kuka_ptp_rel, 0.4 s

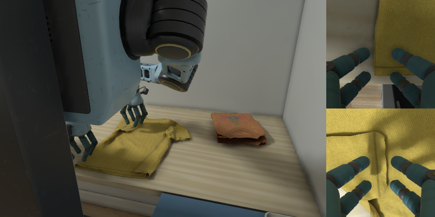R joints 58 -5 -73 53 -127 85 -14, 495 48 39, -1 0 -100, -36 -93 0, 26, tips 19 -21 131, 19 21 131, -19 21 131, -19 -21 131. L joints 59 47 -109 137 -136 81 10, 222 124 36, 0 1 -100, 3 -100 -1, 26, tips 18 21 131, 19 -21 131, -19 -21 131, -19 21 131. Torso joints 756. Base. Camera -339 -333 465, 89 27 -38, 28 -96 -2

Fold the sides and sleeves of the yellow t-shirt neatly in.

R: PTP_REL {A1 -0.77, A2 -0.65, A3 -0.60, A4 -2.07, A5 -0.31, A6 -1.78, A7 -0.73}
L: PTP_REL {A1 -1.33, A2 -0.48, A3 -0.88, A4 -2.16, A5 -1.75, A6 -1.57, A7 -0.37}
